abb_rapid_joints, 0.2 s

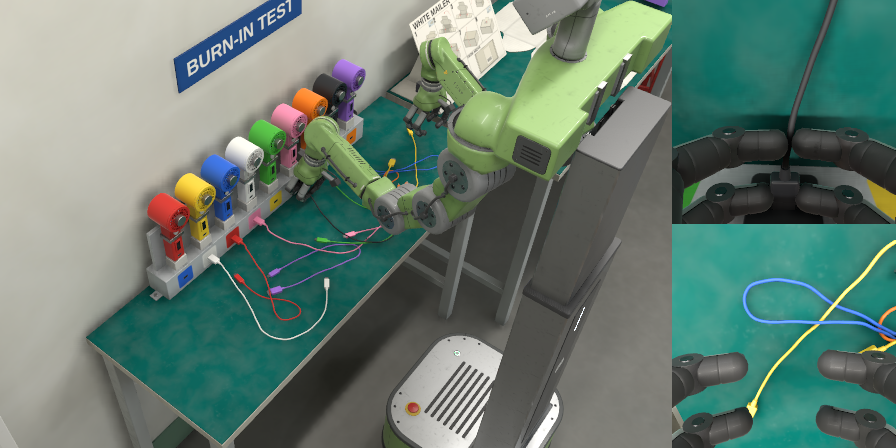R joints 13 -18 64 67 120 148 30, 456 -289 109, -1 0 -100, 24 97 0, 37, tips 18 -27 130, 18 26 130, -18 26 130, -18 -27 130. L joints -15 21 13 65 145 103 73, 618 62 24, 24 -2 -97, 0 100 -2, 2, tips 19 12 128, 18 -6 127, -18 -14 130, -18 15 130. Torso joints 745. Base. Camera -352 1248 1531, 40 -55 -73, -79 -61 3
T_ROB_R: MoveAbsJ [13.5,-18.5,63.7,67.1,119.5,148.0,30.1], vmax, fine, tool0;
T_ROB_R: g_MoveTo 37.3;
T_ROB_R: Set_thumb [18.4,-26.9,130.2];
T_ROB_R: Set_index [18.4,26.4,130.4];
T_ROB_R: Set_middle [-18.4,26.4,130.4];
T_ROB_R: Set_ring [-18.4,-27.0,130.3];
T_ROB_L: MoveAbsJ [-15.3,21.5,12.8,64.8,145.2,102.8,73.0], vmax, fine, tool0;
T_ROB_L: g_MoveTo 1.7;
T_ROB_L: Set_thumb [18.9,11.5,128.1];
T_ROB_L: Set_index [18.4,-6.2,126.5];
T_ROB_L: Set_middle [-18.4,-13.6,129.6];
T_ROB_L: Set_ring [-18.4,15.0,130.2];
Set_torso [745.0];
Set_base [0.0,0.0,0.0];

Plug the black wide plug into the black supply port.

T_ROB_R: MoveAbsJ [8.4,-13.6,57.1,69.9,117.4,151.4,51.1], vmax, fine, tool0;
T_ROB_R: g_MoveTo 37.6;
T_ROB_R: Set_thumb [18.4,-27.0,130.2];
T_ROB_R: Set_index [18.4,26.7,130.5];
T_ROB_R: Set_middle [-18.4,26.7,130.5];
T_ROB_R: Set_ring [-18.4,-27.1,130.2];
T_ROB_L: MoveAbsJ [-15.4,21.4,13.3,65.1,144.7,103.7,72.6], vmax, fine, tool0;
T_ROB_L: g_MoveTo 42.3;
T_ROB_L: Set_thumb [17.9,29.5,131.1];
T_ROB_L: Set_index [18.4,-31.2,130.5];
T_ROB_L: Set_middle [-18.4,-29.6,130.6];
T_ROB_L: Set_ring [-18.4,30.0,130.2];
Set_base [0.1,0.0,0.0];
